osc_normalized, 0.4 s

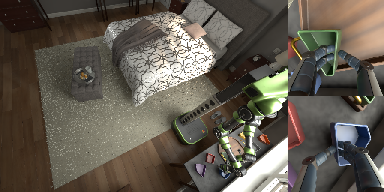R 516 -287 787, 23 17 -96, 77 58 28, 0, tips 0 -8 144, 12 8 146, -12 7 146. L 488 -97 760, -19 -26 -95, 53 78 -32, 6, tips 0 14 143, 12 -10 146, -12 -9 145. Base. Camera 40 -1087 2152, -40 28 -87, 44 89 9

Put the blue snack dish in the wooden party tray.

[-0.012, 0.157, 0.239, 0.003, -0.004, 0.203, 0.99, 0.000, 0.000, 0.000, 0.000, 0.000, 0.000, 0.000, 0.000, 0.000, -0.042, 0.222, 0.293, 0.015, -0.005, 0.016, 0.70, 0.000, 0.030, 0.013, 0.000, -0.047, 0.006, 0.000, -0.047, 0.006, 0.000, 0.000, 0.000]
